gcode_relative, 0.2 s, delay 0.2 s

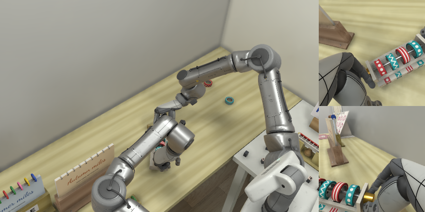R 596 -251 54, -22 54 -82, 86 49 9, 8, tips 16 33 134, 17 65 135, 7 49 68, -11 46 60. L 465 -124 66, -25 -36 -90, -77 -50 41, 17, tips 14 -25 134, 17 -69 134, 7 -47 80, -11 -44 71. Base. Camera 68 688 1321, 35 -60 -72, -82 -56 7

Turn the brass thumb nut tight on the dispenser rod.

T1 G91 G1 X-0.4 Y0.4 Z0.4 A0.0 B0.0 C0.0 S0.0
T2 G91 G1 X18.0 Y11.6 Z11.0 A0.0 B0.0 C0.0 S21.5
T2 M100 (index) 0.4 2.6 -0.1
